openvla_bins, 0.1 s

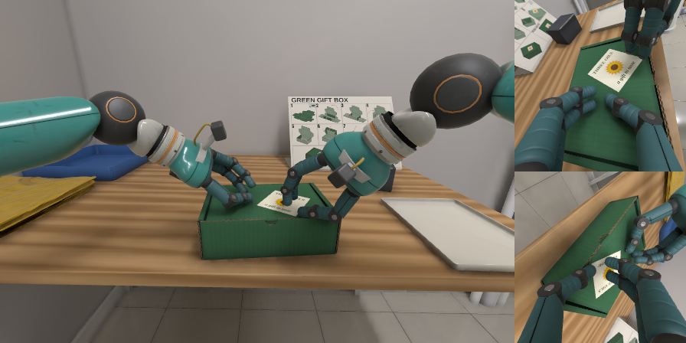R 69 53 375, -55 57 61, -62 -77 15, 12, tips 0 -15 145, 12 15 147, -12 15 147. L -23 37 430, 72 46 52, 12 65 -75, 11, tips 0 14 145, 12 -14 146, -12 -14 146. Base. Head 0 18. Camera 261, 0 -95 -31

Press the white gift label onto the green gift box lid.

128 128 128 128 128 128 29 128 128 128 128 128 128 128 128 128 128 128 128 128 128 128 37 128 128 128 128 128 128 128 128 128 128 128 128 128 128
